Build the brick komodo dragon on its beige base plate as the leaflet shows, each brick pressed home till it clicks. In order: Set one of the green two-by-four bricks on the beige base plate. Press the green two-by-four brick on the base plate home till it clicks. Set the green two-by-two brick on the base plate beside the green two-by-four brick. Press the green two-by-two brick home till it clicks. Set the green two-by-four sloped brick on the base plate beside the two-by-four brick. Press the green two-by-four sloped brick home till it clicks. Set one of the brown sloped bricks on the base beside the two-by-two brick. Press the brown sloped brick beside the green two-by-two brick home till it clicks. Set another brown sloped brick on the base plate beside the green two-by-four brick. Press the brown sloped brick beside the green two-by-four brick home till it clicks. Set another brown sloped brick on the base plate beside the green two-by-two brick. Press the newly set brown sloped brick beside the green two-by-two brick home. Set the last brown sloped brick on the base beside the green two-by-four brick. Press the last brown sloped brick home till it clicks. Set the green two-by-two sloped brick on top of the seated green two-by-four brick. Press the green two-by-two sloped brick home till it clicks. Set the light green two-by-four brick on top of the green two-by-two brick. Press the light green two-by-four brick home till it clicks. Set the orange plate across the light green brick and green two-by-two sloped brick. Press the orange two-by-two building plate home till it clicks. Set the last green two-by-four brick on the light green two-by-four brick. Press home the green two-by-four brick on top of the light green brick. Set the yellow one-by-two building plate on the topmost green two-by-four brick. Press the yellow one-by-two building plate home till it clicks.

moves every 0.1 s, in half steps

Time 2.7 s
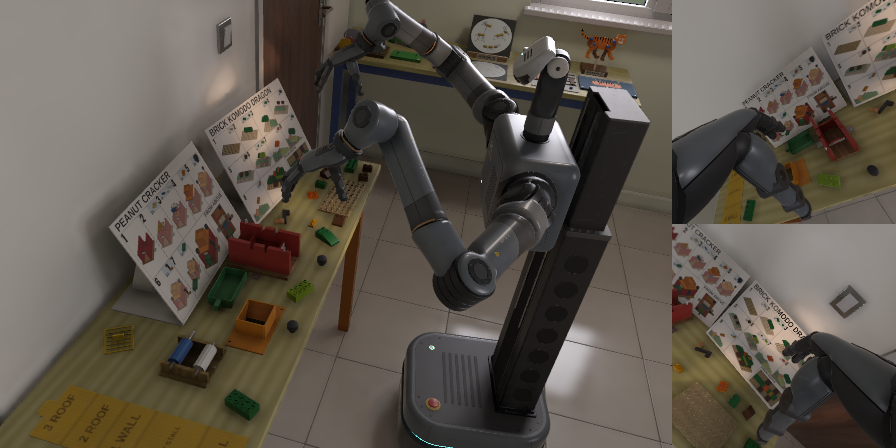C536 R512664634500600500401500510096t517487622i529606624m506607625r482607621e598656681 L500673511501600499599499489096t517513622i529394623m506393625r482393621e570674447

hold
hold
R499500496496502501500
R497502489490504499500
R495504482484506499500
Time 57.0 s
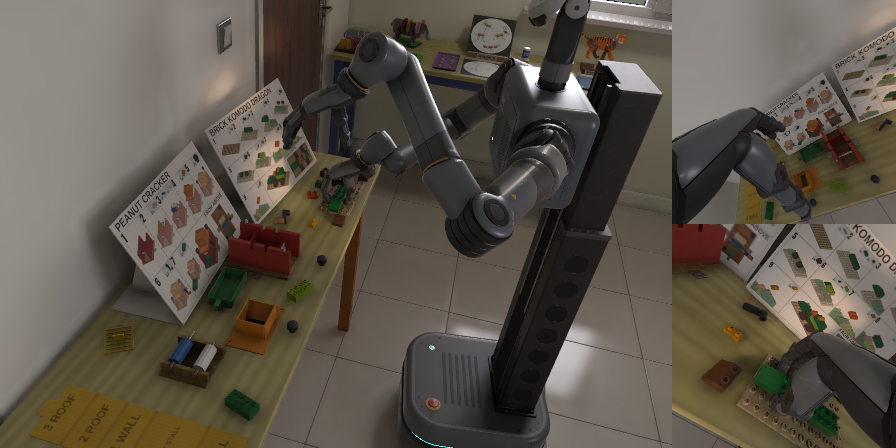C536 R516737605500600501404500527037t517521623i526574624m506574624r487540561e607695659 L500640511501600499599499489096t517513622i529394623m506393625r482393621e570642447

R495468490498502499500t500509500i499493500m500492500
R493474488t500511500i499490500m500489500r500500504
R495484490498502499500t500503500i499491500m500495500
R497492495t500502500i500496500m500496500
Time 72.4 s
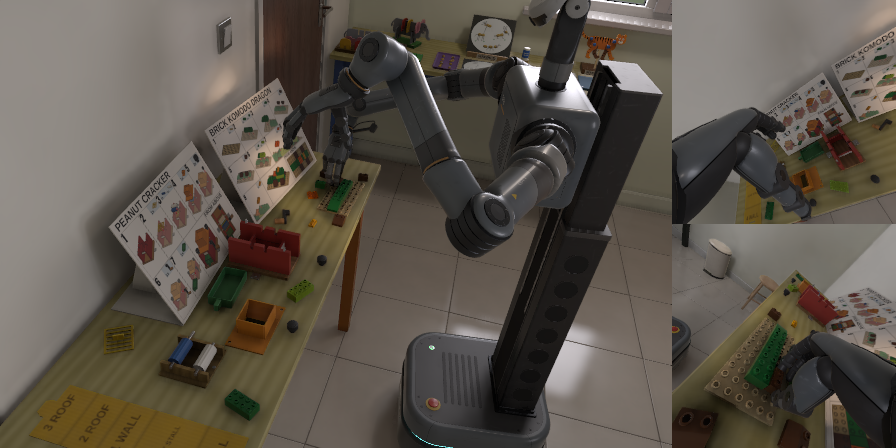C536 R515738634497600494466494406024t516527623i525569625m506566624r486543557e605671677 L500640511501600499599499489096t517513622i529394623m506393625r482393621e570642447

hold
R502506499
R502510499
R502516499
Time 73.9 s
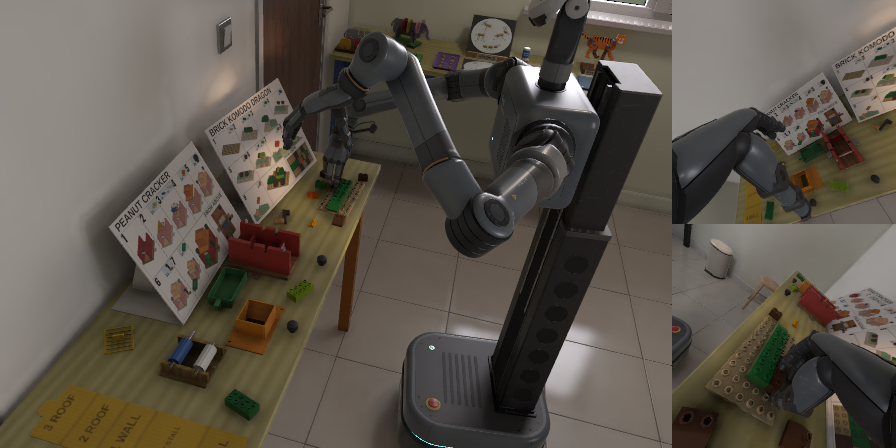C536 R515739634497600495467494406025t516526623i526570625m506567624r486543557e605672677 L500640511501600499599499489096t517513622i529394623m506393625r482393621e570642447

Rt500499500i500501500m500501500
Rt500499500i500501500
Rt500498500i500501500m500502500
Rt500498500i500502500m500503500
Rt500495500i500505500m500507500r500499501
Rt501494500i500503500r500499505
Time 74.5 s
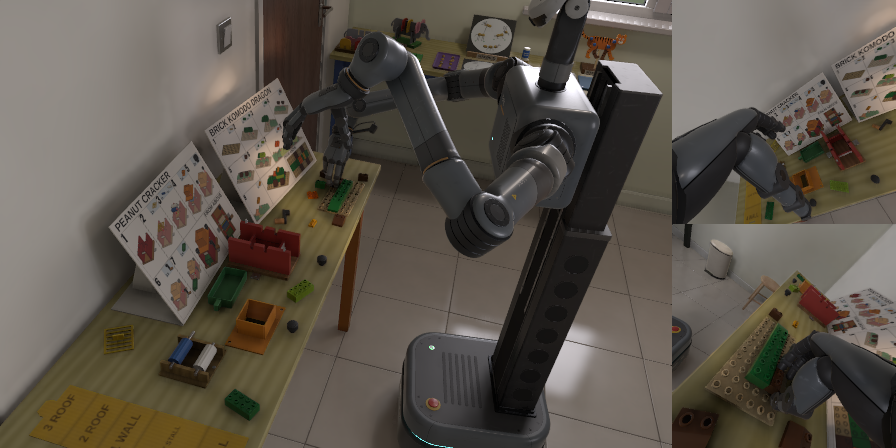C536 R515739634497600494467494406032t516523623i526573625m506571624r486543557e605672677 L500640511501600499599499489096t517513622i529394623m506393625r482393621e570642447

Rr500497507
Rt501498500r500498507
R500498500t500501500
R500484500t500501500r500500503
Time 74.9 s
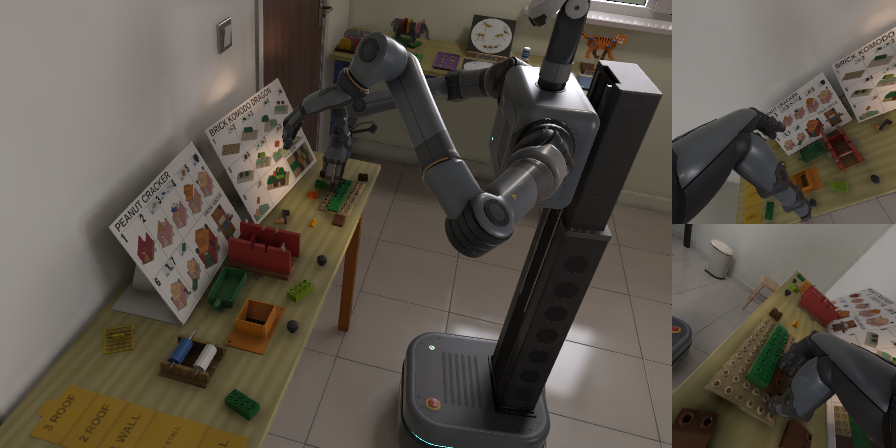C536 R515739634497600494467494406039t517519623i526574625m506574624r487540565e605672677 L500640511501600499599499489096t517513622i529394623m506393625r482393621e570642447

R498472499502500499500t500503500i500496499m500498500
R498468499502498499500t500508500i499491499m500492500
R498474499505496497500t500511500i499489500m500489500
R496484499506496495500t500502500i500499500m500499500
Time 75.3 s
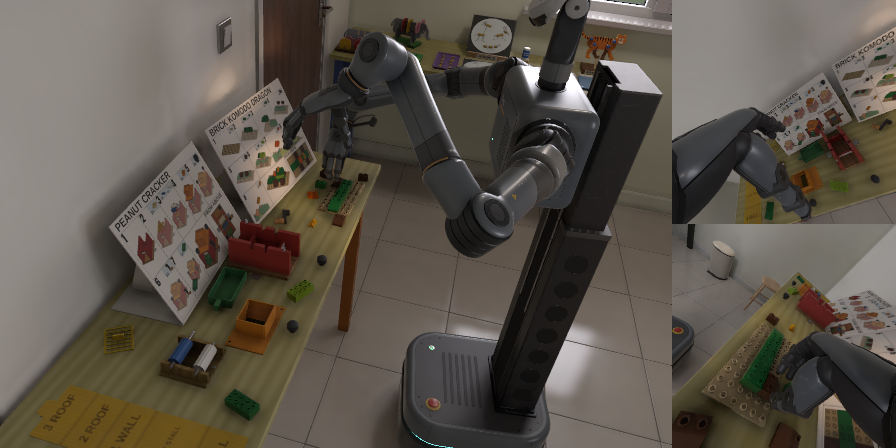C536 R515733634499600497468496405024t517526623i525566624m506567624r487540566e605669678 L500640511501600499599499489096t517513622i529394623m506393625r482393621e570642447

R497492497506496495500t501510498i500496499m500496499r500500498
Rt500502500i500497500m500496500r500500501
R500498500502500501500m500496501r500500501
Rt500499500i500501500m500499500r500500501
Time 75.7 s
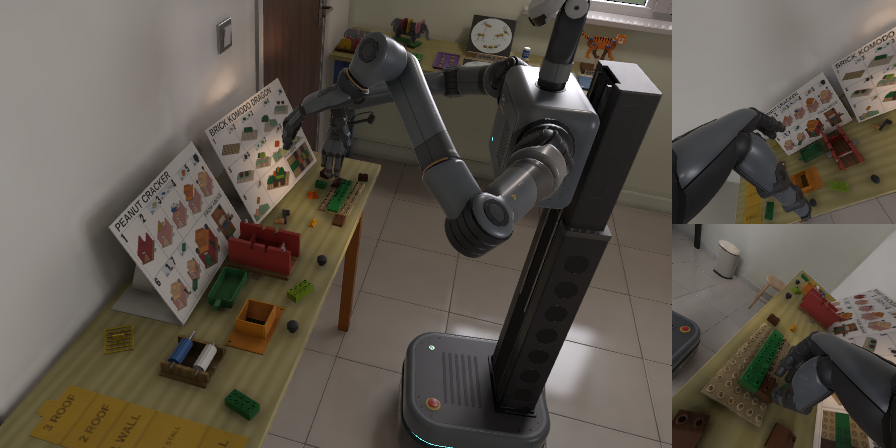C536 R514732634501600500470500405016t517531623i525563624m506563624r487540567e603669678 L500641511501600499599499489096t517513622i529394623m506393625r482393621e570642447

Rt501509498i500496499m500496498r500500498
Rt500503500i500496500m500495500r500500499
Ri500497501m500497501r500500501
Rt499500502i500497501m500497501r500500501
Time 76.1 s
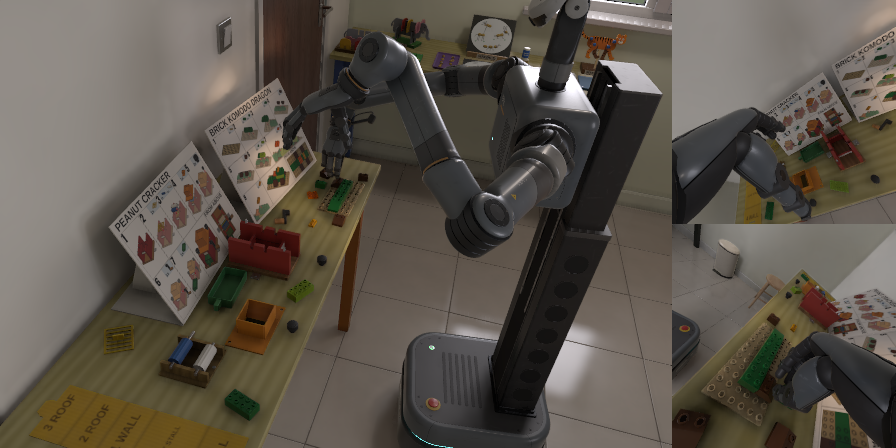C536 R514732634500600500470500405009t517534623i525560625m506559624r487540566e603669678 L500641511501600499599499489096t517513622i529394623m506393625r482393621e570642447

Ri500495500m500495500
Rt500504500i499494500m500495500
Rt500506500i499494500m500495500
Rt500506500m500496500
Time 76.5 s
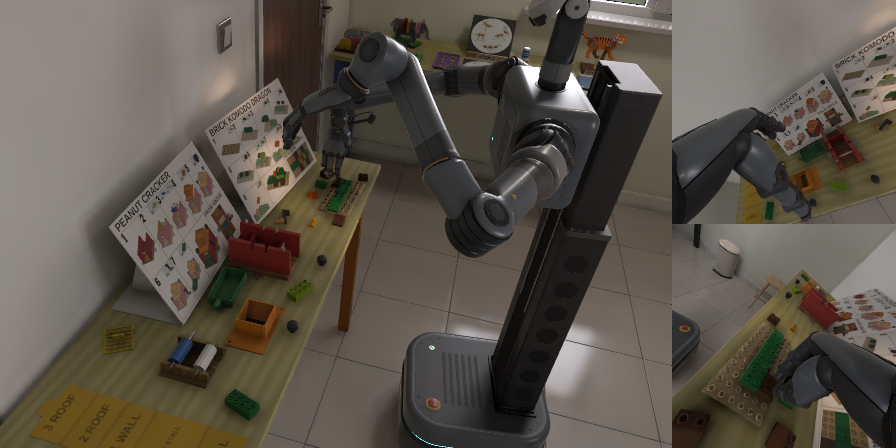C536 R514732634500600500470500405000t517537624i524554625m506554625r487540567e603669678 L500640511501600499599499489096t517513622i529394623m506393625r482393621e570642447

R500504500m500499499
R501512498t501511496i499493497m500494497r500500499
R501522498t502515494i499491496m500493496r500500497
R500526500t502519492i499489495m500491496
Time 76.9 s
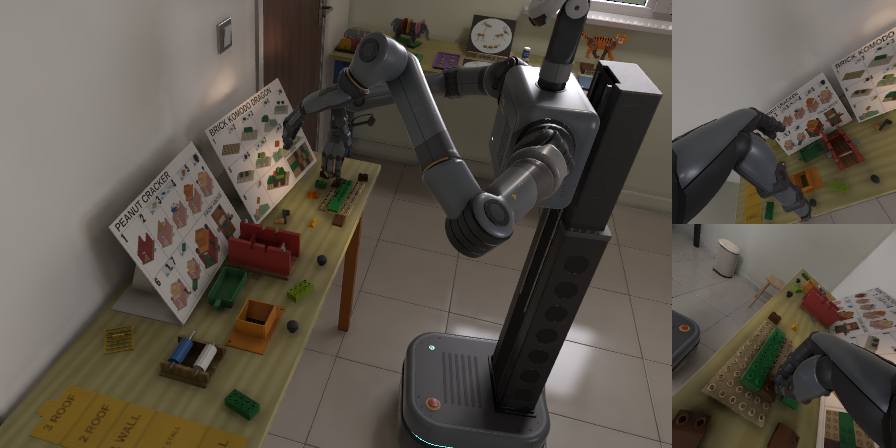C536 R514734633500600499470500405000t516542623i524551625m506550623r487540565e603670677 L500640511501600499599499489096t517513622i529394623m506393625r482393621e570642447

R499528502t502512495i499493497m500495498r500500497
R501536504t501504498i500499499m500499500r500500497
R500540506t501502499i500501501m500501501r500500497
Rr500500497
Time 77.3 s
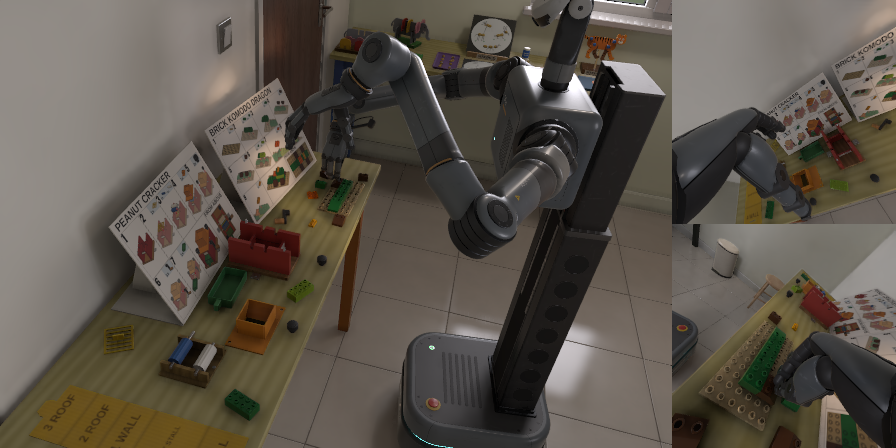C536 R514735632499600499470499405000t515539623i524547623m506549623r487540561e602671676 L502640510500600500599500489096t517513622i529394623m506393625r482393621e570642447

R502530509i500504502r500501498
R501512511t501505498r500501500
R503502511
R502494509
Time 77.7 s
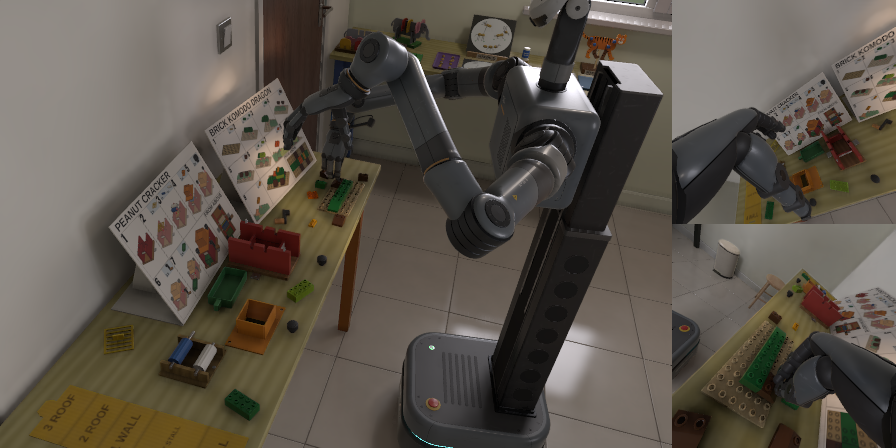C536 R514734633501600499470499405000t516540623i524551624m506550624r487541560e603670677 L500641511501600499599499489096t517513622i529394623m506393625r482393621e570642447

R503494509
R505496512
R505506512r500500501
R502520507
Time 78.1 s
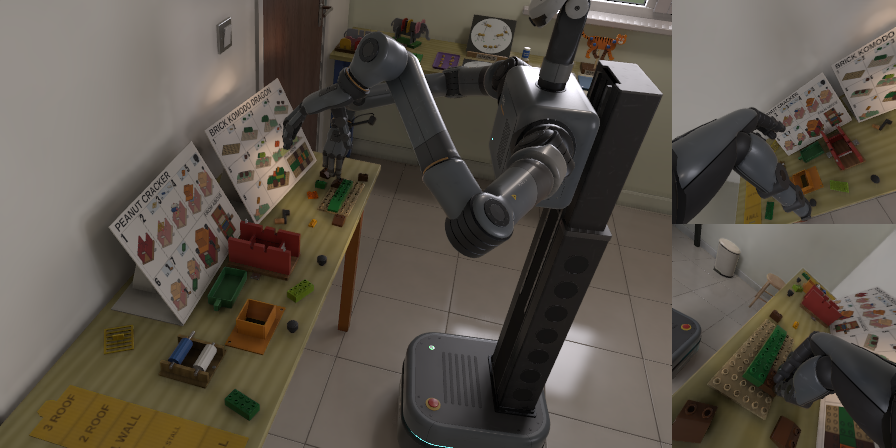C536 R515734636500600500470500405000t516540623i524552625m506550624r487541561e604670678 L500640511501600499599499489096t517513622i529394623m506393625r482393621e570642447

R500528500i500499499
R502530501
R503532505
Ri500502501
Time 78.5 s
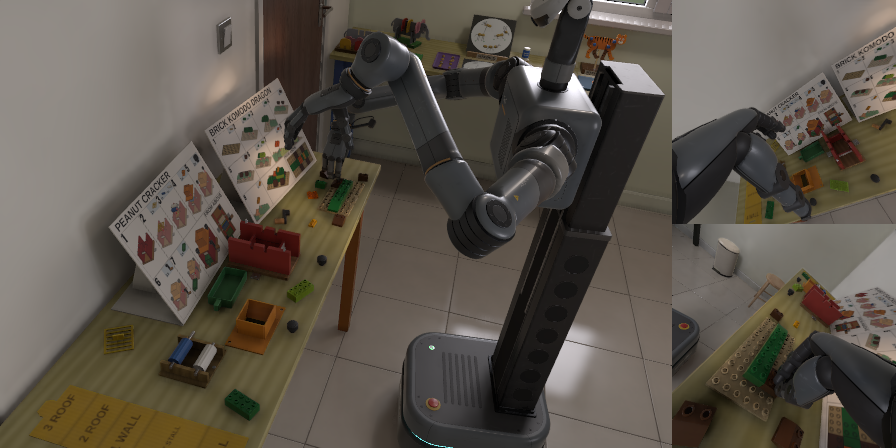C536 R515736635499600499470499405000t515539623i524548623m506550624r487541561e603671677 L501640510500600500599500489096t517513622i529394623m506393625r482393621e570642447

R504520507e499498502
R504504507e502490507
R503490505i500502501
R501480502
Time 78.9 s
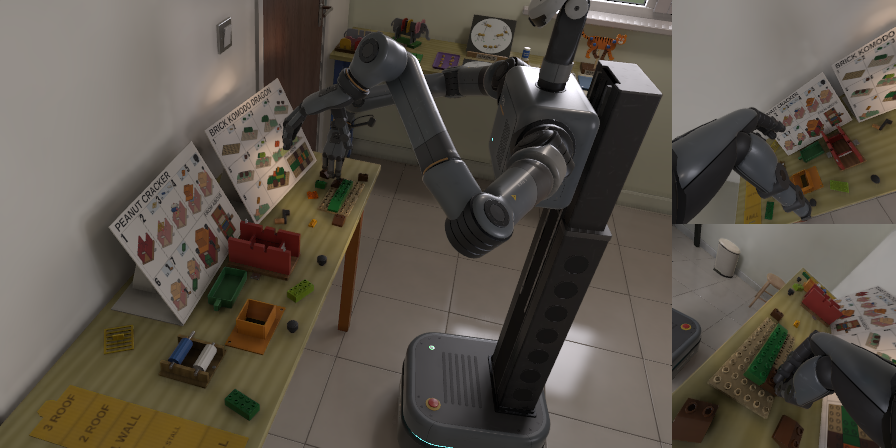C536 R515735636501600499470500405000t515540623i524551624m506550624r487541561e604669678 L500641511501600499599499489096t517513622i529394623m506393625r482393621e570642447

R502472501t500501500i500501501m500501500
R502464499t500494501i501509502m500509501r500499502
R500470500t500485501i502516501m500516502r500499505
Rt500484500i502517499m500517500
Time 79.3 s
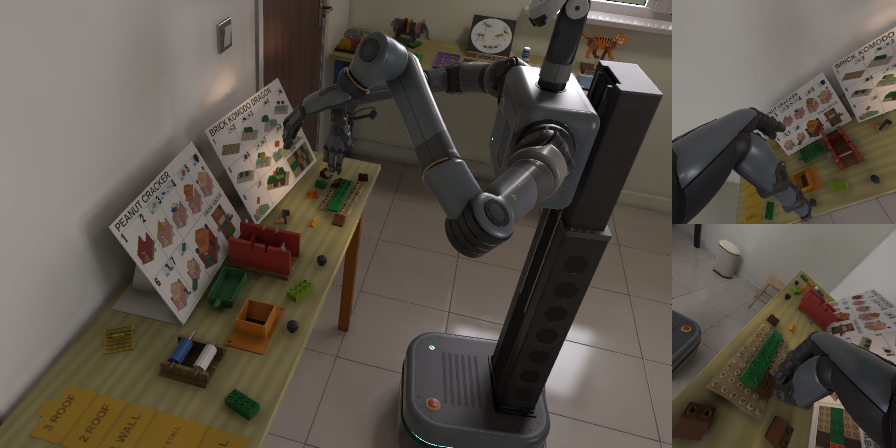C536 R515729636500600500469500405009t515534624i525560626m506559625r487540564e604666679 L500640511501600499599499489096t517513622i529394623m506393625r482393621e570642447

Rt500489500i501511499r500500503
hold
Rt501498500m500502500
R502492499t501496500i500503500m500504500
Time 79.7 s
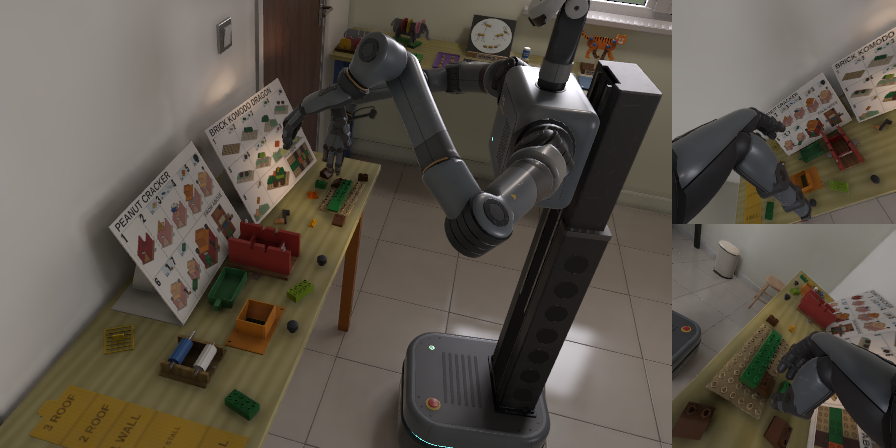C536 R515729636500600500470500405030t516523623i526570625m506570624r487540567e604666679 L500640511501600499599499489096t517513622i529394623m506393625r482393621e570642447

R502478501500504500500t501492500i501508500m500509500
R507474504500514500500
R514480508500526500500
R519486512500534500500i500501500m500501500
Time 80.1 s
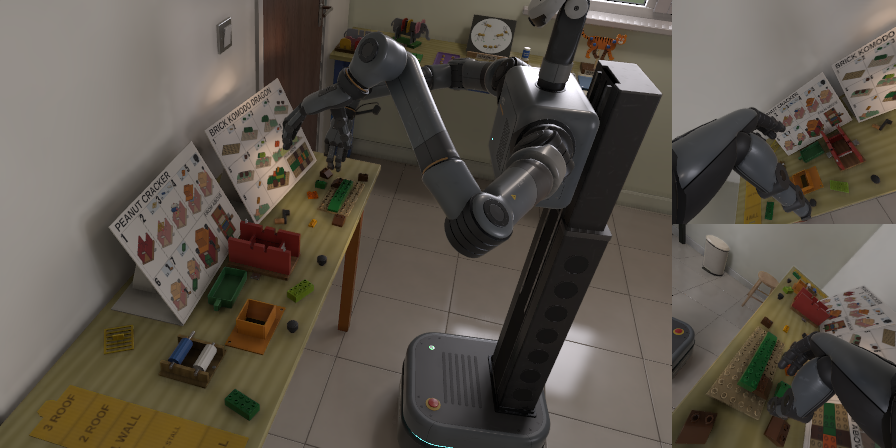C536 R517724637500600500460500408046t517516623i526578625m506578625r487540567e608663682 L500641511501600499599499489096t517513622i529394623m506393625r482393621e570642447

R521492515500536500500
R523496515500536500500
R523500515500536500500
R523502513500536500500
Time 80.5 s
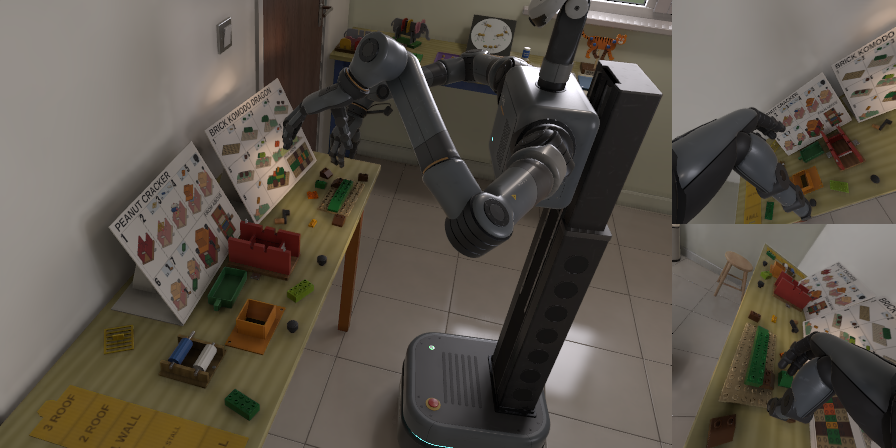C536 R521723640501600500436500423046t517515623i526578625m506578625r487540567e618657685 L500640511501600499599499489096t517513622i529394623m506393625r482393621e570642447

R525502514500536500500e538462511
R523502515499536502500
R523504515500536500500
R523506513500536500500
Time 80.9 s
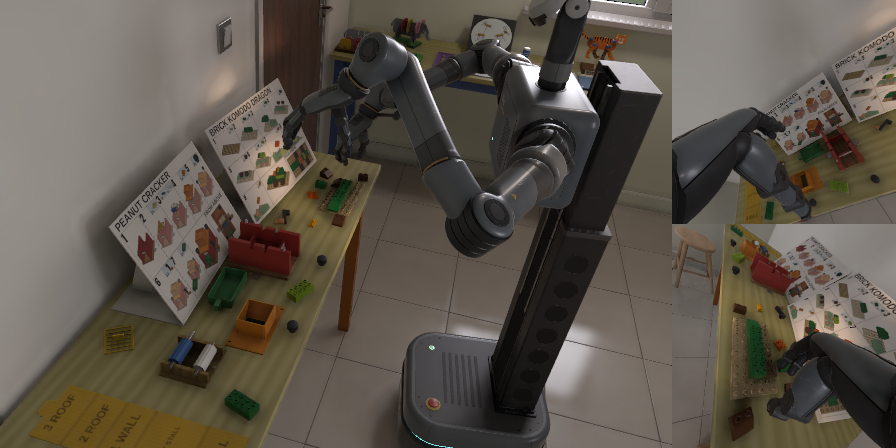C536 R527723643501600500418500443046t517515623i526578625m506578625r487540567e626650687 L500640511501600499599499489096t517513622i529394623m506393625r482393621e570642447

R523506513500536500500
R523508513500538500500
R523508513500538500500
R523510513500536500500
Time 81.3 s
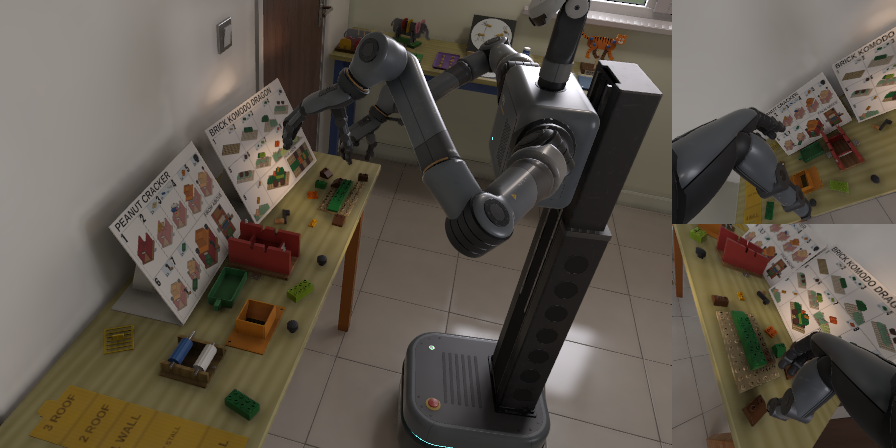C536 R532725646500600500405500468046t517515623i526578625m506578625r487540567e633649687 L500641511501600499599499489096t517513622i529394623m506393625r482393621e570642447

R521512513500536500500
R519516512500536500500
R516520511500536500500
R512520508500532500500
